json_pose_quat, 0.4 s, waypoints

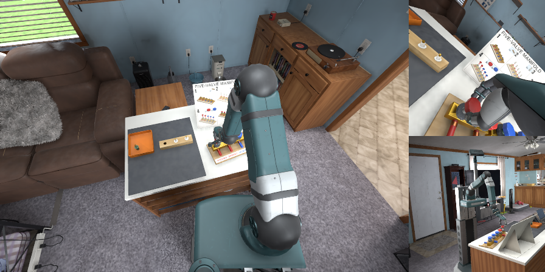R 530 95 925, 0 0 -100, 98 17 0, 31, tips 15 24 124, 24 69 125, 6 70 126. Base. Head 0 56. Camera 10 173 1744, 56 0 -83, 0 -100 0
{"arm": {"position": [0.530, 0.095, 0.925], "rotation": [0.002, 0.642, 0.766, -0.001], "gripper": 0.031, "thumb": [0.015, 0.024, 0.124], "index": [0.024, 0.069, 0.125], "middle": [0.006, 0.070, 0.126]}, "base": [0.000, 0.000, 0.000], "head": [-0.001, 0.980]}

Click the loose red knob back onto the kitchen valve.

{"arm": {"position": [0.532, 0.096, 0.909], "rotation": [0.007, 0.637, 0.770, -0.001], "gripper": 0.016, "thumb": [0.016, 0.033, 0.122], "index": [0.023, 0.065, 0.124], "middle": [0.006, 0.064, 0.124]}, "head": [-0.004, 0.980]}
